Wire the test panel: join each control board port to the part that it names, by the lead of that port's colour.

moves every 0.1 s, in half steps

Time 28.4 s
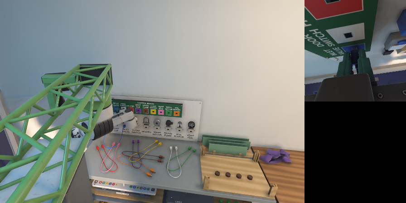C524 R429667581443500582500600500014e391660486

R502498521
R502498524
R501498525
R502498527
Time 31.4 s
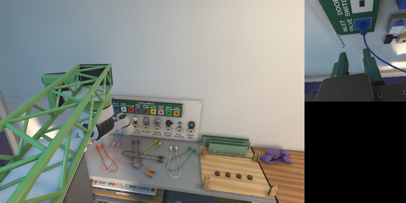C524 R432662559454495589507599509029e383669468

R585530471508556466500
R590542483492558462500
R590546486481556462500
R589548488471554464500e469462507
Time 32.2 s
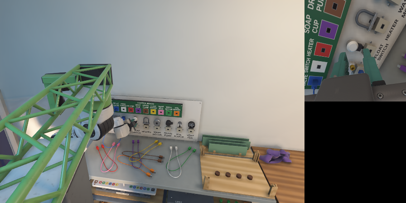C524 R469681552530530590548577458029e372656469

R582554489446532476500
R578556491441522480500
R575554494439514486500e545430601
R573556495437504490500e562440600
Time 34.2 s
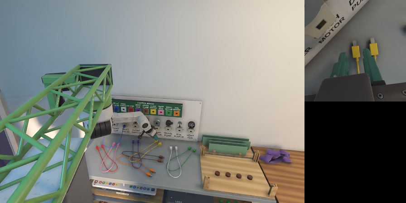C524 R507721559539583539570500429029e410647506

R510536512525500474500
R509536508523500475500
R506526505515500484500
R501516501
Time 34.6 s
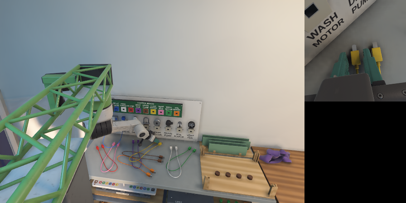C524 R508727560551571549570500429029e407658498

R500508500
hold
hold
R500498500501500501470
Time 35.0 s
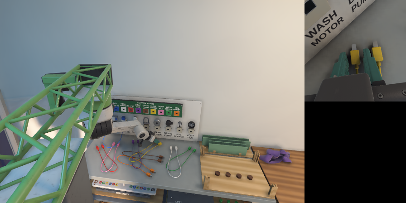C524 R508728560550571549570500429029e407659498

hold
hold
hold
hold
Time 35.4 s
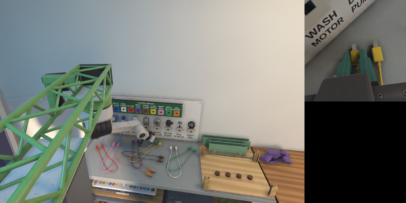C524 R508728560550571550570501429015e407659498

hold
hold
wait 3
R497482497
R493462493e480482503
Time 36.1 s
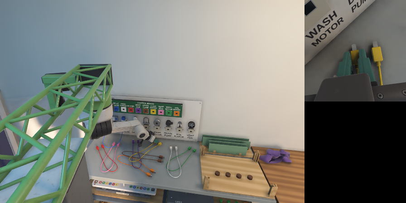C524 R508727560550571550570501429014e407659498

R485432483e465470502
R478410474499500499500e452464499
R471396464493498496500e442458495
R465394456487498493500e439454492
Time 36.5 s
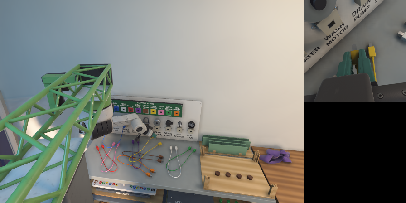C524 R504709555551571549571498429014e397652498

R460396452478496488500e436452486
R459396450473494482500e436454481
R459396447468494478500e436458472
R459396447468494475500
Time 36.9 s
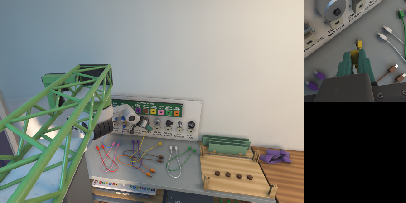C524 R495688544557573538572478434014e384643493

R460394452468496473500
R461394454469496468500
R461392457472498465500e450500442
R462390459474498464500e454506440
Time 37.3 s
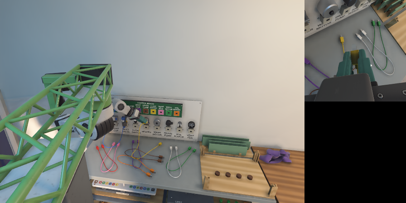C524 R487668536569567527568453443014e372640483

R462388461475500463500e464516442
R464388463478500460500e476530441
R465388464478502460500e483532448
R465388464478502460500e490532455
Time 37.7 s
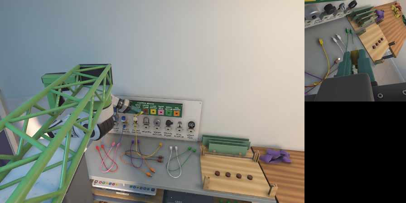C524 R478642526586548516549426455014e366644471

R465386467475500460500e496530463
R465386470473500458500e498526470
R468386470472500460500e498518476
R469384471471498461500e495508482
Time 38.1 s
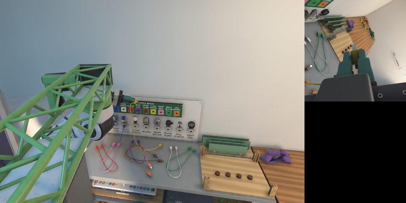C524 R472622520596527509528409468014e365648464

R472382474468496464500
R475384474469494468500
R477382475474494472500e483470495
R478384477480494478500e477454498
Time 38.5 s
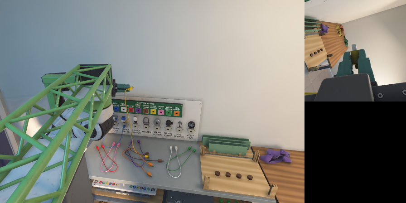C524 R465594514599503510504400492014e362645462

R480390478484496485500e477444503
R482402481491498492500e477442503
R487426485497498494500
R491454489
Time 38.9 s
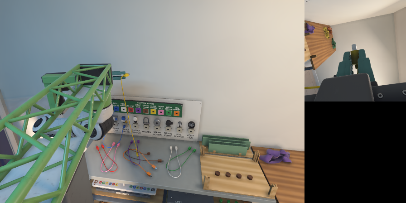C524 R461574510599497512497400500014e357633463

R494478495
hold
hold
hold
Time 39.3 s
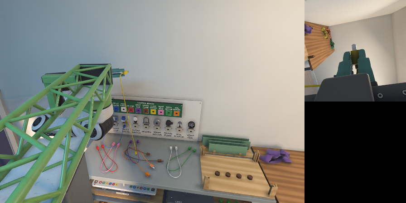C524 R461571509599496512496400500014e357631463

hold
hold
hold
hold
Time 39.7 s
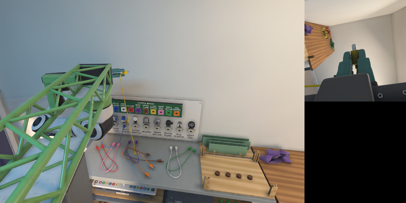C524 R461571509599496512496400500014e357631463

hold
hold
hold
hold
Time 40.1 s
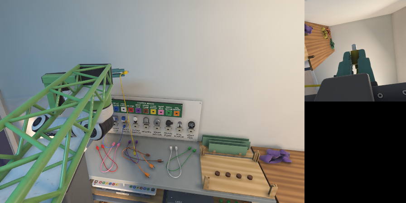C524 R461571509599496512496400500014e357631463

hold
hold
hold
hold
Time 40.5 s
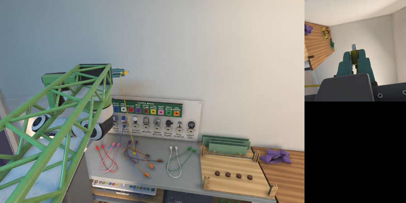C524 R461571509599496512496400500014e357631463

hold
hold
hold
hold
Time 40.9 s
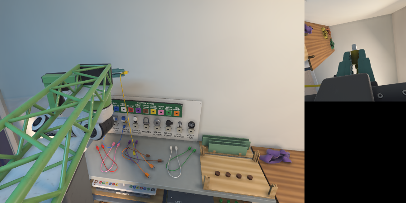C524 R461571509599496512496400500014e357631463

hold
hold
R497484500
R493466499
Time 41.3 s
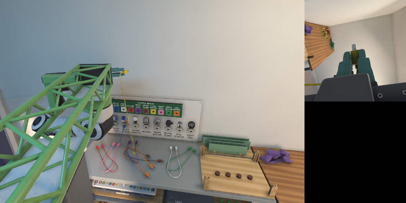C524 R460569509599496512496400500014e357631463

R487436499500498494500e501474520
R482414499500494492500e504468525
R479404499500494489500e505466527
R480408498500494489500e503460523
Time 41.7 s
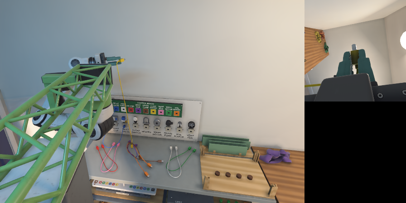C524 R456551509598490516490400500014e357623468

R484432499e502468516
R490456499e503480514
R496480499e503492508
Re503500506
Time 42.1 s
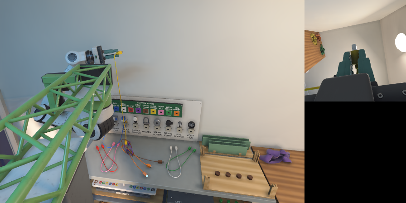C524 R454544509598489517488401500014e358618471

hold
hold
hold
hold
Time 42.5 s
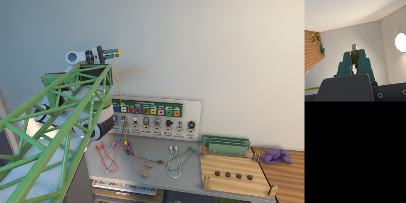C524 R454544509598489517488401500014e358618471

hold
R501500499
hold
hold
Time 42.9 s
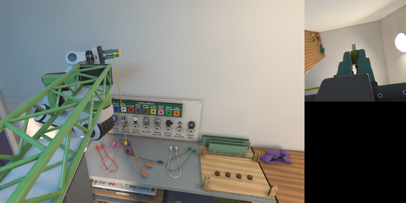C524 R455544509598488517488401500014e358619471

hold
hold
R507514510
R515532525
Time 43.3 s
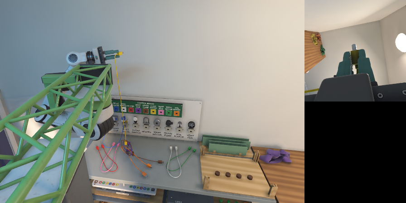C524 R455545509598489517488401500014e358619471

R528560546
R539582564499498499500
R549598574496494502500e527558520
R553602575492492503500e523546513
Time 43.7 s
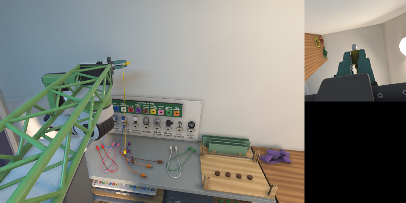C524 R464564524598489519488401501014e364631477

R556604572489486503500e519538507
R559608569487482505500e516530504
R561612558490480505500e510526498
R561614549493478504500
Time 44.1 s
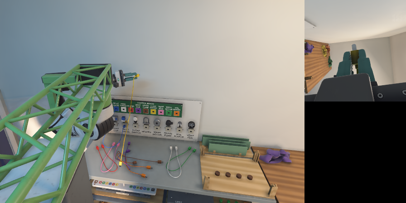C524 R477587537595493532490401507014e368639478

R558618538499476504500
R553620528504476501500
R547624520507478501500e511540486
R543626516510482504500e512538487
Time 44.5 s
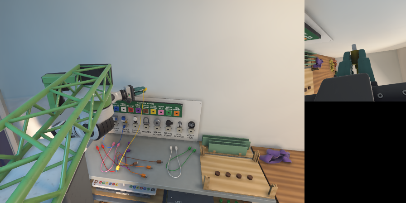C524 R488613543588492546490401502014e371647476

R536628512509484505500e521554481
R532632513506486505500e540584469
R526636516503488508500e542580468
R522636521499490510500e543574466
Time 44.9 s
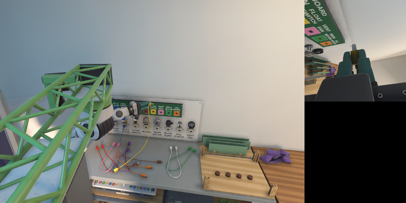C524 R495641546584494554495400497014e378662470

R516630532496492510500e565592454
R514620543495494509500e586600452
R514596560
R513570573499498504500
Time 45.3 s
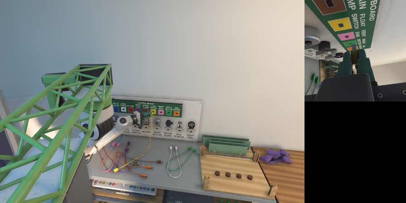C524 R498664557582499557499400500014e395681462

R512540563
R507516545
R502502524500498500500
hold
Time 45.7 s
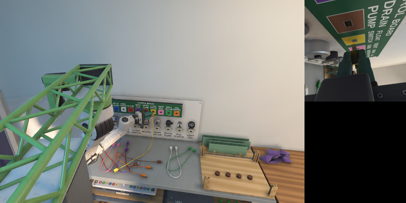C524 R500668565582500557500400500014e404684466

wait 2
R500498500
hold
R500498500
R500496500
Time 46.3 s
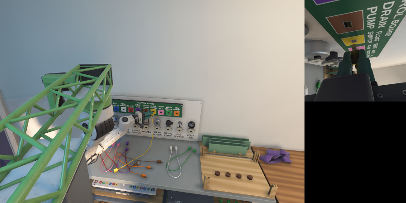C524 R499668565582500558500400500014e403684466

hold
R500498500
R500500500
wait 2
R500500503
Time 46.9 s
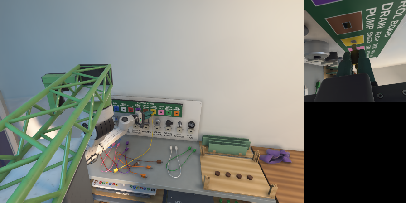C524 R499667565582500558500400500014e403684466

R500500506501500499500
R502500510
R503500511
R500500511
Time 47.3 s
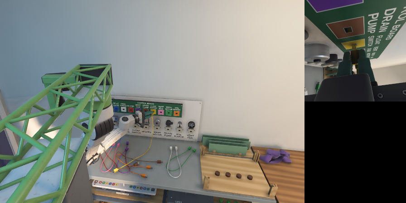C524 R500668567582500558500400500014e405685467

R500498511
R502500513
R500500514
R500500517
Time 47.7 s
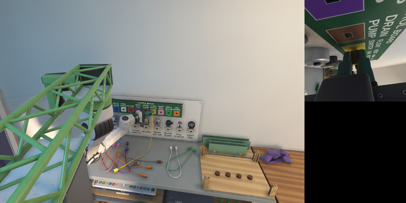C524 R500667569582499557500400500014e406684468

R502500516
R503500520
R502500524
R502500527
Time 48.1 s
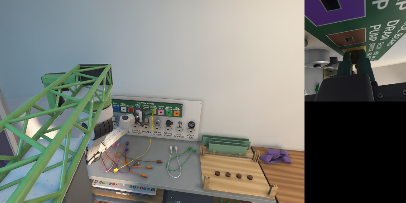C524 R500667570583500556500400500015e407684469

R502500527
R502500530
R500502503500498500500
R499500501500494500500
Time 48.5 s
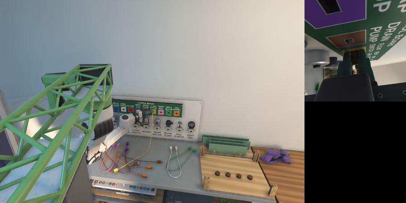C524 R500667570583499555499400500015e408684470

hold
hold
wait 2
R496500502500496500500
R496500499
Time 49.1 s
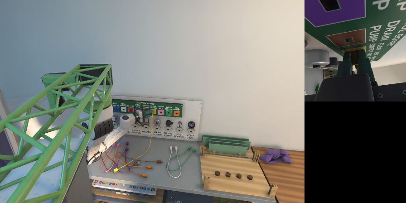C524 R501667570583500557500400500014e408684469

hold
hold
R500498500500500500500
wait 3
R499500499500500500515
hold
hold
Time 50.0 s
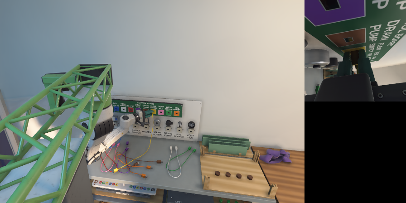C524 R501667570582500557500400500014e407684469

hold
hold
hold
hold
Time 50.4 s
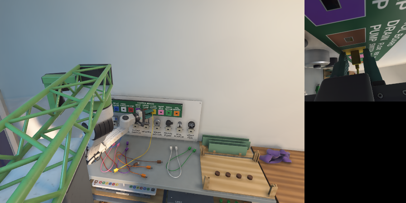C524 R500667570582500557500400500029e407684469

R500498500
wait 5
R503500500500498500500
hold
hold
